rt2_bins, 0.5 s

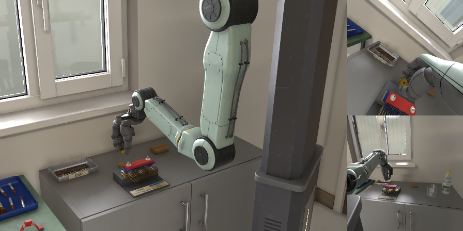R 531 -179 937, 0 0 -100, 89 -46 0, 20, tips 20 36 148, 31 75 150, 8 75 150, -14 52 68. Base. Camera -319 1050 1653, 43 -83 -36, -88 -47 2

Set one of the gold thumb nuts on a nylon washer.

0 105 139 117 128 128 128 243 128 128 128 128 128 128 128 128 128 128 128 128 128 128 128
